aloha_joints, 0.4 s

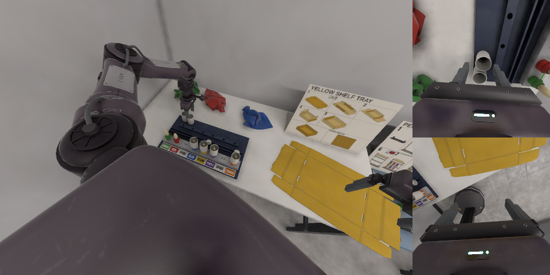R joints -47 133 50 112 -74 24 149, 452 -238 1140, 0 0 -100, 0 -100 0, 110. L joints 86 64 -120 64 -58 12 25, 467 540 898, 0 0 -100, -93 -36 0, 56. Torso joints 844. Base. Head 44 57. Camera 107 50 1541, 39 38 -84, 69 -72 0
[1.497, 1.122, -2.090, 1.118, -1.015, 0.215, 0.433, 0.51, -0.819, 2.326, 0.880, 1.960, -1.288, 0.412, 2.599, 1.00, 0.844, 0.000, 0.000, 0.000, 0.766, 0.994]

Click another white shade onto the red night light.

[1.443, 1.108, -2.085, 1.106, -0.967, 0.214, 0.448, 0.51, -0.820, 2.327, 0.880, 1.959, -1.288, 0.412, 2.599, 1.00, 0.844, 0.000, 0.000, 0.000, 0.764, 0.994]
